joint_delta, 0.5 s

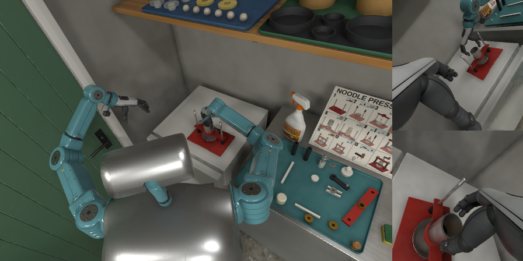R joints 71 28 -60 82 49 -70 27, 617 -130 84, 0 1 -100, 94 34 0, 64, tips 15 7 124, 24 86 125, 7 86 125. L joints 94 42 -60 81 97 -84 -20, 552 198 271, 0 0 -100, -50 86 0, 96, tips 15 12 123, 21 -106 124, 4 -106 125. Torso joints 341. Base. Camera -199 -162 986, 65 8 -76, -5 -99 -15

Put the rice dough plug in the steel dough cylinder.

R555549551580591410453501t500499500i500500500m500500500 L501500500501500500501500 B500500500
